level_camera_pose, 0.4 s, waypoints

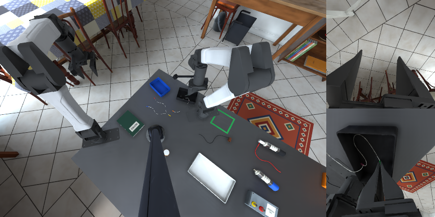R 163 601 354, 9 96 -27, 14 26 96, 2. L -422 504 414, 5 100 -2, -98 5 -19, 75. Camera 621, 0 92 39, 100 0 0
R541650339509596473514526596002 L395626354505600498402505481075

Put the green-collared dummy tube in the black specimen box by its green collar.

R542650338510595471518527595000
